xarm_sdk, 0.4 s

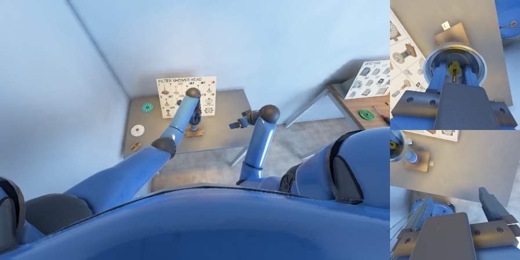R 458 -299 275, 41 15 -90, 34 -94 0, 94. L 581 -58 168, 0 0 -100, -80 60 0, 35. Base. Camera 95 -8 905, 48 -6 -88, -12 -99 0
right.set_servo_cartesian([457.6, -299.2, 275.0, 180.0, -26.0, 20.0])
right.set_gripper_position(850)
left.set_servo_cartesian([581.0, -58.2, 168.3, -180.0, -0.1, -126.9])
left.set_gripper_position(312)
base.move(0.0, 0.0, 0.0)

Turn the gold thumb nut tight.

left.set_servo_cartesian([580.7, -58.2, 168.5, -180.0, -0.1, -72.1])
base.move(-0.2, 0.0, 0.0)
